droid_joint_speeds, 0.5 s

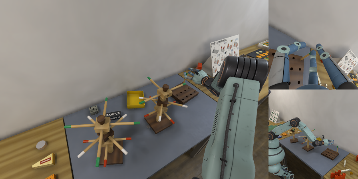R joints 57 49 86 -57 -57 114, 520 -542 215, 95 -22 -21, -17 -96 23, 28, tips 0 -32 146, 12 12 156, -15 8 156. Torso joints 273. Base. Head -29 42. Camera 46 170 730, 65 -35 -67, -48 -88 0

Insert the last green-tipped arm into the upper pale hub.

[0.01, 0.48, -0.55, 0.07, -0.08, 0.31, 0.81, 0.000, 0.000, 0.000, 0.000, 0.000, 0.000, 0.000, 0.000, 0.000, 0.000, 0.000, 0.000, 0.000, 0.00, 0.00]
